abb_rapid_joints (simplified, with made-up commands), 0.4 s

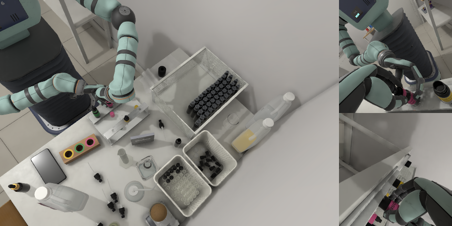R joints 43 8 -62 92 -15 -48 -6, 493 148 45, 95 4 -31, -4 100 0, 18, tips 13 22 105, 20 53 106, 5 53 105. L joints 78 42 -64 72 152 -121 -59, 499 144 92, -2 7 -100, 84 54 3, 16, tips 14 -24 105, 20 -52 105, 5 -52 105. Torso joints 186. Base. Camera 917 9 928, -23 32 -92, 66 74 9
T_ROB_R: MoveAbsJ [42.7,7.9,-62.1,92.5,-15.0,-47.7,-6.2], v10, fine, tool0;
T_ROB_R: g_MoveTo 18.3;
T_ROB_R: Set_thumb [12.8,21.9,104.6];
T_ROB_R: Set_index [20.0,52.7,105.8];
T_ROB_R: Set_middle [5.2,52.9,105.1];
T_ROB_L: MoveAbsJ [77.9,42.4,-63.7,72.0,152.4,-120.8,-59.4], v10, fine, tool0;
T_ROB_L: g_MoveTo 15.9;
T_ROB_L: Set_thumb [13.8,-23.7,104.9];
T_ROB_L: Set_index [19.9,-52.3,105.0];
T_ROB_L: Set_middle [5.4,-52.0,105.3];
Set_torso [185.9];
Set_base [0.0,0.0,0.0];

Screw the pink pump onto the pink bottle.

T_ROB_R: g_MoveTo 3.6;
T_ROB_R: Set_thumb [13.8,33.7,101.7];
T_ROB_R: Set_index [19.0,45.9,103.7];
T_ROB_R: Set_middle [5.0,49.1,103.5];
T_ROB_L: MoveAbsJ [78.0,42.4,-63.8,71.9,152.4,-120.8,-59.3], v10, fine, tool0;
T_ROB_L: g_MoveTo 23.6;
T_ROB_L: Set_thumb [14.0,-19.1,105.0];
T_ROB_L: Set_index [19.6,-57.5,105.0];
T_ROB_L: Set_middle [5.4,-57.7,105.5];
Set_base [0.1,0.1,0.0];
